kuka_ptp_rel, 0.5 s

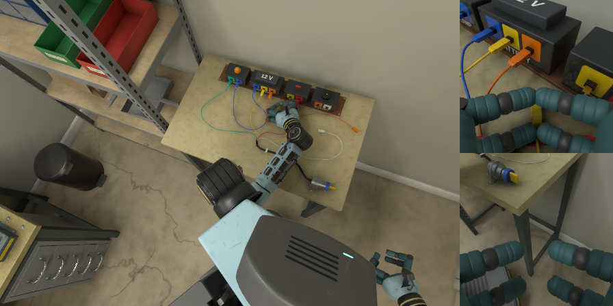R joints -57 63 22 140 94 -35 35, 316 -166 80, 35 74 -57, 91 -42 0, 18, tips 19 -17 109, 19 17 109, -19 17 109, -19 -17 109. L joints -6 -11 10 109 -61 -67 152, 438 427 17, 31 81 -50, 93 -36 1, 0, tips 19 5 110, 19 -7 110, -19 -7 110, -19 8 110. Torso joints 680. Base. Camera 73 74 983, 9 32 -94, 79 -61 -13

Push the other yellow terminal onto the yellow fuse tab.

R: PTP_REL {A1 -0.18, A2 -0.24, A3 0.17, A4 0.00, A5 0.16, A6 -0.14, A7 -0.32}
L: PTP_REL {A1 -2.98, A2 -0.08, A3 -0.95, A4 6.13, A5 3.05, A6 0.42, A7 -5.16}
L: SET_thumb({thumb_x 0.0, thumb_y -8.5, thumb_z -8.6})
L: SET_index({index_x 0.0, index_y 12.8, index_z -14.0})
L: SET_middle({middle_x 0.0, middle_y 11.7, middle_z -12.6})
L: SET_ring({ring_x 0.0, ring_y -11.7, ring_z -12.6})
